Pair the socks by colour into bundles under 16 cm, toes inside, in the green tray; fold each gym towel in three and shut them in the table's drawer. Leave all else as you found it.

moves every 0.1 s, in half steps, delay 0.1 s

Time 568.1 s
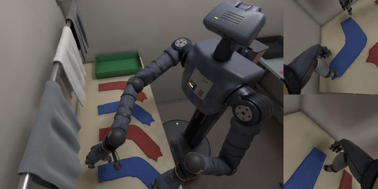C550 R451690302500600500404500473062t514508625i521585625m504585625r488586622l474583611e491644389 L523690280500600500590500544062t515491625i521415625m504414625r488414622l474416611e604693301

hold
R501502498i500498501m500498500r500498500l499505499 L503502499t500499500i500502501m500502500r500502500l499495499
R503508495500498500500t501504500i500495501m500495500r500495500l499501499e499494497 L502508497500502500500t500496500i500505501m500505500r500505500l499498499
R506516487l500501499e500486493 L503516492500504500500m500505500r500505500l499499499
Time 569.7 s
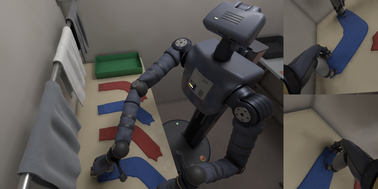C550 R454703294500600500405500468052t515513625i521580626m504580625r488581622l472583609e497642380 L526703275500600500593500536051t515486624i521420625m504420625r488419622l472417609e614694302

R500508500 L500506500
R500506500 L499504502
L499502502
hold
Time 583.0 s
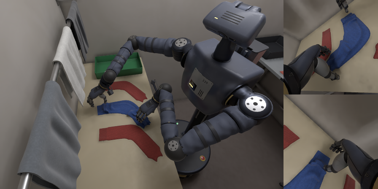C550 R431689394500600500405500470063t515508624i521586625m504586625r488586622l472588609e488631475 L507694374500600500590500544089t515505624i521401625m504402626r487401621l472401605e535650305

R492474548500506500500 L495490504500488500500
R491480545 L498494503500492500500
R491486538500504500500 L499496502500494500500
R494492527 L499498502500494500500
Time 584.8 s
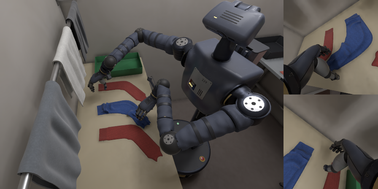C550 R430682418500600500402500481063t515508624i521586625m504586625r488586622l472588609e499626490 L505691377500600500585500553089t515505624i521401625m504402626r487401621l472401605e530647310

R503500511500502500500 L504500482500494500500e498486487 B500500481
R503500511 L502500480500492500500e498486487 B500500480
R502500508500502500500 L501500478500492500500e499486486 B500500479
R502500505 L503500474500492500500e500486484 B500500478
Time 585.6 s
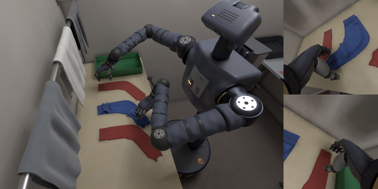C550 R436682442500600500400500495063t515508624i521586625m504586625r488586622l472588609e515625503 L505691379500600500586500552089t515505624i521401625m504402626r487401621l472401605e519641312

L504500471500492500500e501486478 B499500478
R501498498 L504500471500490500500e501490481 B499500479
R501498496 L504500474500492500500e501490481 B500500480
R500500496 L502500473500492500500e502490479 B500500481
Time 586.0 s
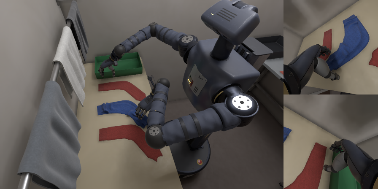C550 R440682453500600500400500502063t515508624i521586625m504586625r488586622l472588609e523625508 L505691379500600500586500552089t515505624i521401625m504402626r487401621l472401605e515639313

R496500494 L501500475500492500500e502492482 B500500483
R496500492 L504500476500492500500e502492484 B500500485
R497500491500498500500 L503500478500492500500e501494484 B500500487
R497498491 L502500480498494499500e502498488 B500500489
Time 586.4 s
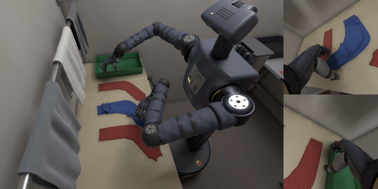C550 R443682461500600500400500507063t515508624i521586625m504586625r488586622l472588609e529625512 L505691378500600500585500552089t515505624i521401625m504402626r487401621l472401605e511637313

R495498490500498500500 L501500484498496499500e501496490 B500500491
R495500490 L502500486500496500500e502498488 B500500493
R495500488500498500500 L501500488e501498488 B500500496
R495500488 L503500490500498500500
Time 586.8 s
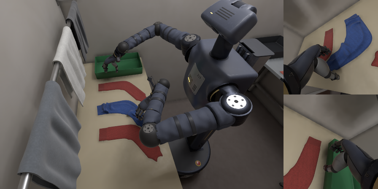C550 R444682463500600500400500509063t515508624i521586625m504586625r488586622l472588609e531626513 L505691377500600500585500553089t515505624i521401625m504402626r487401621l472401605e509636313

R495500488500498500500 L502500492500496500500
R496498491 L500500494
R498498493500498500500
hold
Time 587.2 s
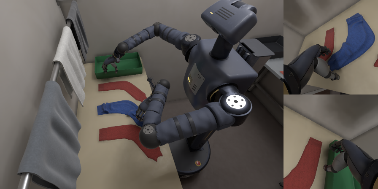C550 R443682461500600499400500508063t515508624i521586625m504586625r488586622l472588609e529626512 L505691375500600500584500555089t515505624i521401625m504402626r487401621l472401605e509636312

hold
R500500500
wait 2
L500500500500504500500t500490500i500510500m500508499r501509500l500505502e497490495
L499500498500508500500t500487500i500513500m500512499r501513500l500508503e495476494
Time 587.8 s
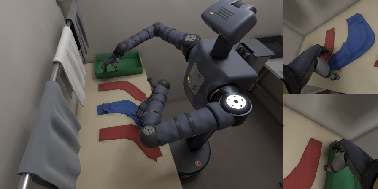C550 R443682461500600499400500507063t515508624i521586625m504586625r488586622l472588609e529626511 L505691375500600500584500555089t515505624i521401625m504402626r487401621l472401605e509636312

L497498495500516500500t500488500i500513500m500512500r500512500l500507503e495464488
L497500495500524500500t500499500i500502500m500501500r500507500l500508502
L497500495500530500500t500489500i500506500m500503500r500506500l500509501
L498500493500534500500t500497500i500504500m500504500r500503500l500504500e505474468
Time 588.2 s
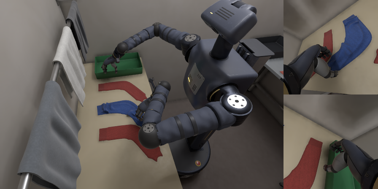C550 R443682461500600499400500507063t515508624i521586625m504586625r488586622l472588609e529626511 L505691375500600500590501544063t515493624i521415625m504414625r488415621l472410609e509630309

L497500495500536500500t500496500i500505500r500503500l500503500
L495500494500536500500i500501500m500501500
L497500495500536500500t500486499i500507500m500502500
L497500495500536500500t500499500i501500500m500503500
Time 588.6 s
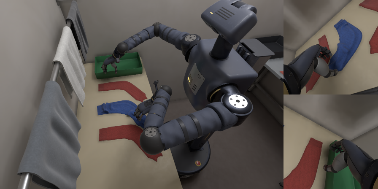C550 R443682461500600499400500507063t515508624i521586625m504586625r488586622l472588609e529626511 L504691374500600500598501518055t515488624i521419625m504417625r488419621l472417609e510625302

L497500495500534500500t500493499i500504500m500504500
L497500495500534500500t500506500i500497500m500501500
L497502495500536500500
L497502495500536500500
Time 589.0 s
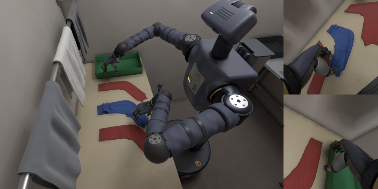C550 R443682461500600499400500507063t515508624i521586625m504586625r488586622l472588609e529626511 L503691373499600499600501491045t515481624i521423625m504420625r488419621l472417609e513621294

L497502497502534501500
L499502498502534499500
L499502496501536498500
L497502497500536500500
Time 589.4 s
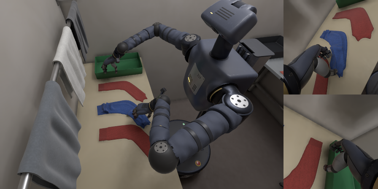C550 R443682461500600499400500507063t515508624i521586625m504586625r488586622l472588609e529626511 L503692372500600500593500464052t515486624i521420625m504420625r488419621l472417609e517618286

L499504498500534500500
L499504498500534500500e513480485
L499504498500534500500
L499504498500536500500
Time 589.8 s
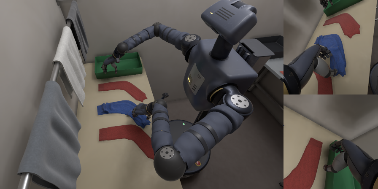C550 R443682460500600499400500507063t515508624i521586625m504586625r488586622l472588609e529627511 L502693371500600499580500440052t515486624i521420625m504420625r488419621l472417609e521615281

L500504500501536498500e503466497
L502508501501532498500
L500522500502522501500
L500536500502510501500
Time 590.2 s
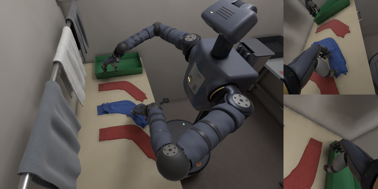C550 R443682460500600499400500507063t515508624i521586625m504586625r488586622l472588609e529626511 L502694371500600499561500421052t515486624i521420625m504420625r488419621l472417609e522608281

L499530498500502500500
L499520498
L502514501
L502510501
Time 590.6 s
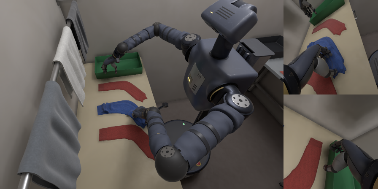C550 R443682460500600500400500507063t515508624i521586625m504586625r488586622l472588609e529626511 L502700371500600500558500418052t515486624i521420625m504420625r488419621l472417609e521613281

L500510500
L498510499
L500510500
L500510500
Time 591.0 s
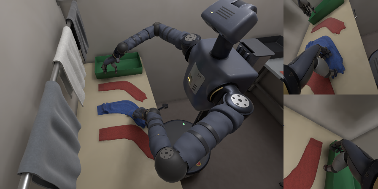C550 R443682461500600499400500507063t515508624i521586625m504586625r488586622l472588609e529626511 L502703371500600500558500418052t515486624i521420625m504420625r488419621l472417609e521616281

hold
hold
Lm500499501
hold
Lt500496500i500504500m500503500r500504500l500504500
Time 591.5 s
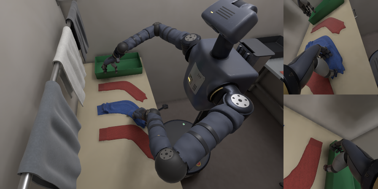C550 R443682461500600499400500507063t515508624i521586625m504586625r488586622l472588609e529626511 L502704371499600500558501418051t515487624i521420625m504420625r488419621l472417609e521617281

L500504500t500495500i500505500m500505500r500505500l500505500
L499506502t500495500r500505500l500505500
L497506503t500496500i500504500m500504500r500505500l500505500
Lt500496500i500504500m500504500r500505500l500505500
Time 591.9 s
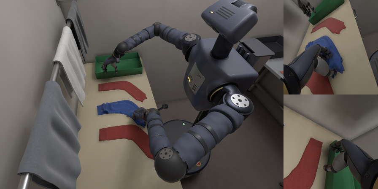C550 R443682461500600499400500507063t515508624i521586625m504586625r488586622l472588609e529626511 L502704372499600500558501418043t515482624i521424625m504425625r488424622l472423609e521617281

L499504502t500496500i500504500m500504500r500505500l500505500
L499504504t500496500i500504500m500504500r500505500l500505500
L497506503t500496500i500504500m500504500r500505500l500505500
L497506503t500496500i500504500m500504501r500505500l500505500
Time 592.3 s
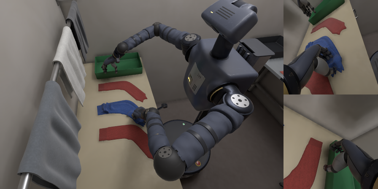C550 R443682461500600499400500507063t515508624i521586625m504586625r488586622l472588609e529626511 L501704373499600500558501418034t515478624i521429625m504430625r488431622l472429609e520617282

Lt500496500m500503501r500505500l500505500
L498506501t500495500i500503500m500504500r500505500l500505500
L497506503t500495500i500503500m500505500r500505500l500505500
Lt500495500i500503500r500505500l500505500
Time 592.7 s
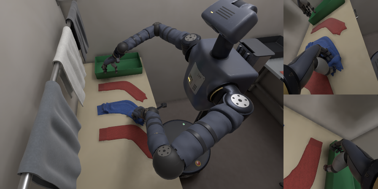C550 R443682461500600499400500507063t515508624i521586625m504586625r488586622l472588609e529626511 L500704374499600500558501418025t515474624i521433625m504435625r488437622l472436609e520617283

L499506502t500495500i500503501m500504501r500505500l501505500
L498506501t500495500i500503501m500504501r500505500l501506500
L497506503t500495500i500504500m500505500r500505500l500505500
Lt500494500i500505500m500505500r500505500l500505500
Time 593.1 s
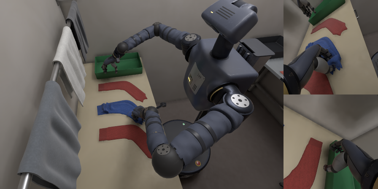C550 R443682461500600499400500507063t515508624i521586625m504586625r488586622l472588609e529626511 L500703375499600500558501418015t515469625i521438625m504440625r488444622l473443609e519617284

L499508502t500494500i500505500m500505500r500505500l500505500
L498506501t500494499i500504500m500505500r500505500l500506500
Lt500493499i500505500m500505500r500505500
L500508500t501492499i500505500m500505500
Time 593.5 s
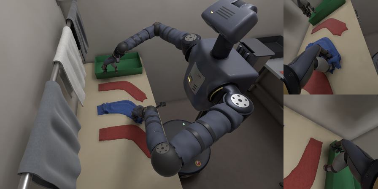C550 R443682461500600499400500507063t515508624i521586625m504586625r488586622l472588609e529626511 L499703375499600500558501418006t514465625i521443626m504445626r488450622l472450610e518617285

Lt501497500i500506500m500506500
Lt501497499i500507499m500501499
Li500508498
Lt501485496m500504498
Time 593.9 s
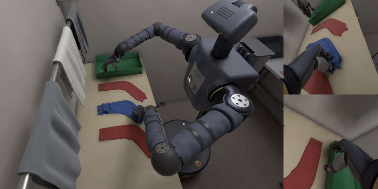C550 R443682461500600499400500507063t515508624i521586625m504586625r488586622l472588609e529626511 L499703376499600500558501418004t514467626i521447626m504448626r488453622l472451609e518617285

Lt503471489i499512494m501508497
Lt505460481i498519491m501511495
Lt506458479i498520490m501512495
L501504498m501512494e497496503
L498498499498496499500e496492505
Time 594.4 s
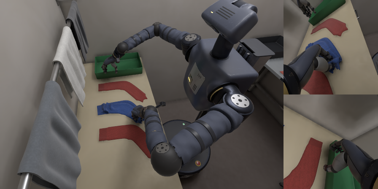C550 R443682461500600499400500507063t515508624i521586625m504586625r488586622l472588609e529626511 L499703376499600500558501418001t514464625i521448626m504448626r488453622l472451609e518617285

L493488502500492500500i499521490
L490476505500492500500
L487468509500488500500
L483464510500486500500
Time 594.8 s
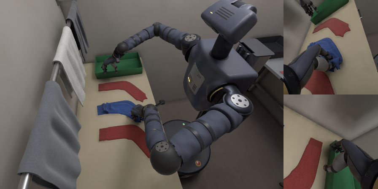C550 R443682460500600500400500507063t515508624i521586625m504586625r488586622l472588609e529626511 L498701376499600500561500421001t515463625i521448626m507447626r488453622l472451609e518614285

L478466512500482500500
L475472514500478500500
L471474514500476500500e488486519
L469476514500474500500
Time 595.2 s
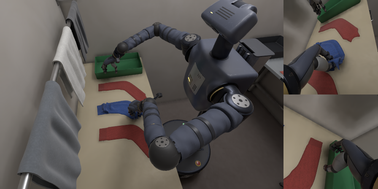C550 R443682461500600500400500507063t515508624i521586625m504586625r488586622l472588609e529626511 L493693379499600500572500430001t515463625i521448626m507447626r488453622l472451609e516612288

L466478515500474500500
L465482515500476500500
L463484514500476500500
L465486515500476500500
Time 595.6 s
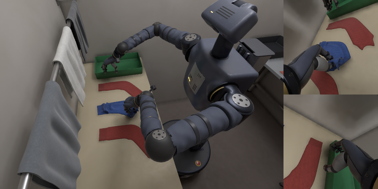C550 R443682461500600499400500507063t515508624i521586625m504586625r488586622l472588609e529626511 L485689382500600500584500445001t515463625i521448626m507447626r488453622l472451609e514610293

L467490513499480502500
L469494512499484502500e490496528
L477496508500488500500
L486496504500492500500
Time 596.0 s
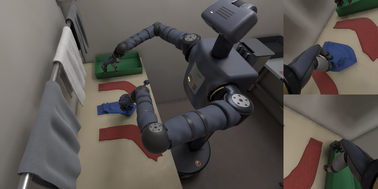C550 R443682461500600500400500507063t515508624i521586625m504586625r488586622l472588609e529626511 L478686385499600500591500459000t514463625i521448626m507447626r488453622l472451609e511610299

hold
L500500500
hold
hold
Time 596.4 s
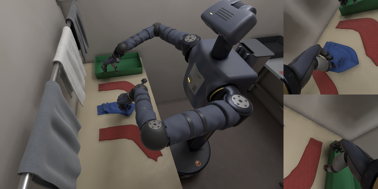C550 R443682461500600500400500507063t515508624i521586625m504586625r488586622l472588609e529627512 L476686385500600500593500463000t514463625i522448626m507447626r488453622l472451609e510609301

L496500501500498500500
L491500504500494500500
L483502510500490500500
L475502514500486500500
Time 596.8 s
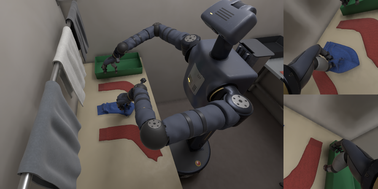C550 R443682460500600500400500507063t515508624i521586625m504586625r488586622l472588609e529627512 L474686386500600500594500465000t514463625i521448626m507446626r488453622l472451609e510610302

L470504516500482500500
L466506517500478500500
L464508517500476500500
L464510517500476500500
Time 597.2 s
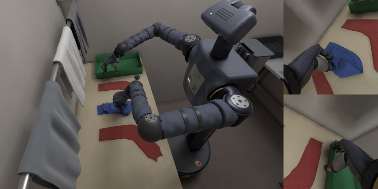C550 R443682461500600500400500507063t515508624i521586625m504586625r488586622l472588609e529627511 L467687390500600500598500480000t514462625i521448626m507446626r488453622l472451609e508612308

L465514515499476502500e491514539
L465514513501476502500e493514540
L465518513502476501500e493514540
L468522511500478500500
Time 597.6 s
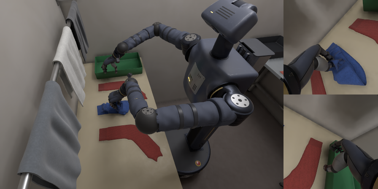C550 R443682460500600500400500507063t515508624i521586625m504586625r488586622l472588609e529626511 L459690393500600500600500498000t513462625i522448626m507446627r488453622l472451609e506615317

L470524510499480502500
L472528509499482502500e499538531
L477528506500484500500e501548525
L482524503500486500500e503546520
